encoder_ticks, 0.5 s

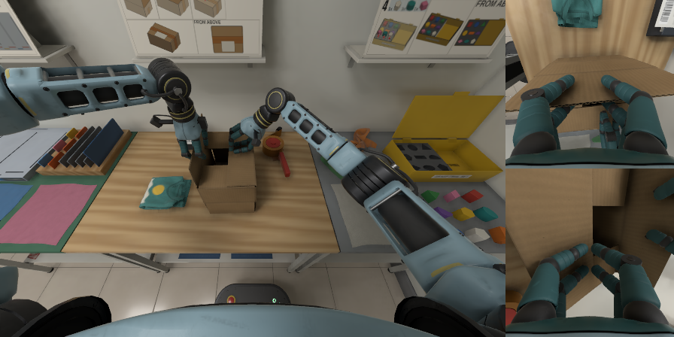R joints 66 9 -56 60 86 -75 -52, 570 66 212, -2 65 -76, -2 76 65, 3, tips 19 -10 131, 19 10 131, -19 10 131, -19 -9 131. L joints 116 40 -114 99 -77 77 54, 509 171 258, 11 0 -99, 99 1 11, 36, tips 19 23 131, 19 -29 131, -19 -27 131, -19 26 131. Torso joints 766. Base. Head 0 52. Camera 129 1 639, 62 0 -78, 0 -100 0
2799,2149,1410,2731,3025,1190,1452,3,19,-10,131,19,10,131,-19,10,131,-19,-9,131,3363,2508,746,3174,1169,2919,2668,36,19,23,131,19,-29,131,-19,-27,131,-19,26,131,766,0,0,2048,2049,2635

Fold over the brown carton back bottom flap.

2791,2153,1413,2734,3027,1198,1443,6,18,-13,133,19,10,132,-19,10,131,-19,-12,132,3386,2536,746,3237,1146,2912,2711,17,19,14,131,19,-18,131,-19,-17,131,-19,17,131,766,0,0,2048,2049,2635
